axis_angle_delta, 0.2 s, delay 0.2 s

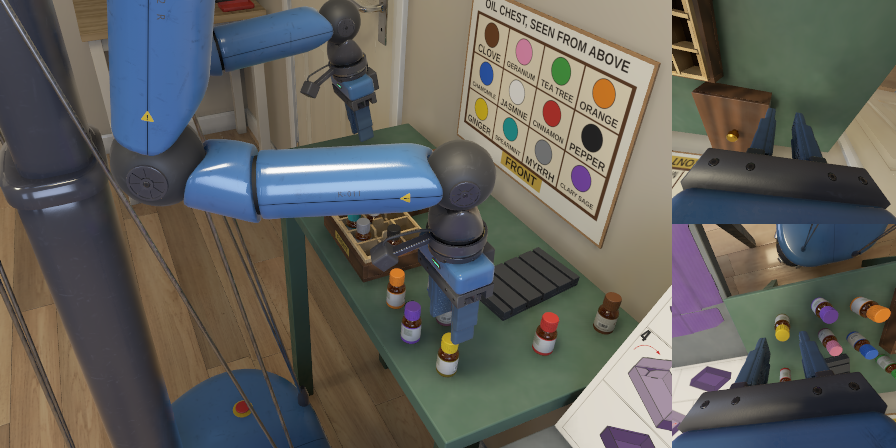R 307 -305 98, 7 0 -100, 0 100 0, 42. L 409 199 112, 21 0 -98, -1 100 0, 25. Base. Camera -34 -762 657, 30 75 -59, 92 -38 -1

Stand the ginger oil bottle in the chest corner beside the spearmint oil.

right position: 0.1 -0.2 -2.9
left position: 0.0 0.0 0.0
base: 0.0 0.0 0.0
